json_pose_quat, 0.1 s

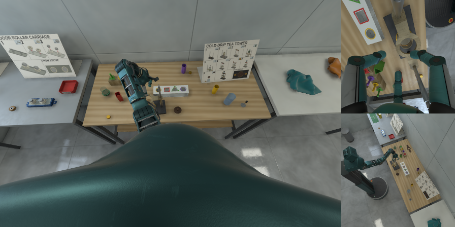R 572 196 210, 1 0 -100, -76 65 0, 63, tips 0 -40 152, 35 20 153, -34 20 153. Base. Camera 84 2 883, 43 2 -90, 6 -100 0
{"arm": {"position": [0.572, 0.196, 0.210], "rotation": [0.003, -0.420, 0.907, 0.000], "gripper": 0.063, "thumb": [0.000, -0.040, 0.152], "index": [0.035, 0.020, 0.153], "middle": [-0.034, 0.020, 0.153]}, "base": [0.000, 0.000, 0.000]}

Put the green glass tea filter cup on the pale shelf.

{"arm": {"position": [0.576, 0.198, 0.207], "rotation": [0.000, -0.420, 0.908, 0.000], "gripper": 0.064, "thumb": [0.000, -0.040, 0.153], "middle": [-0.035, 0.020, 0.153]}, "base": [0.041, 0.001, 0.069]}
